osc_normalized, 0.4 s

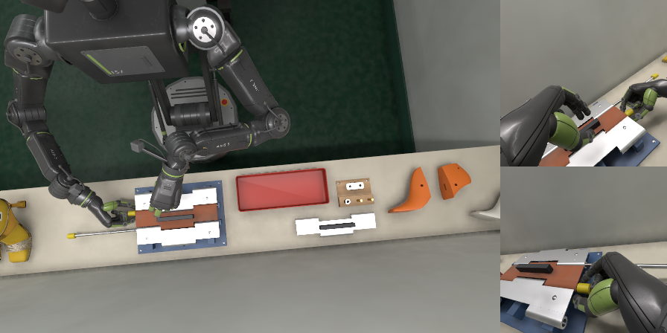R 502 -108 901, 0 83 -56, 100 0 0, 11, tips 15 29 124, 15 65 125, 7 44 74, -10 40 66, -21 39 60. L 469 18 1021, 19 -37 -91, -93 24 -29, 24, tips 15 -27 125, 24 -66 126, 7 -66 125, -10 -40 66, -21 -39 60. Base. Camera 470 295 1861, -9 1 -100, 9 100 0

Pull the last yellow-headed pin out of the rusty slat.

[0.000, 0.023, 0.008, 0.000, 0.000, 0.000, 0.97, 0.001, 0.029, 0.000, 0.008, -0.040, 0.001, 0.000, 0.000, 0.000, 0.000, 0.000, 0.000, 0.000, 0.000, 0.000, 0.000, 0.002, 0.000, 0.000, 0.000, 0.000, 0.50, 0.000, 0.000, 0.000, 0.000, 0.000, 0.000, 0.000, 0.000, 0.000, 0.000, 0.000, 0.000, 0.000, 0.000, 0.000, 0.000, 0.000, 0.000]
